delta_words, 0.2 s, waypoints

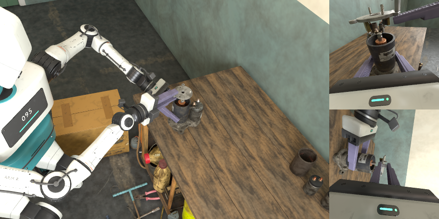R 82 905 892, 70 16 69, 16 -99 7, 21. L 125 1038 915, 79 38 -48, -52 0 -86, 75. Camera 1141, 4 74 67, 100 -5 0

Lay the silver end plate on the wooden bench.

R left 2 up 5 away 1 tipright 1 close 11 L right 1 down 2 tipaway 0 close 12
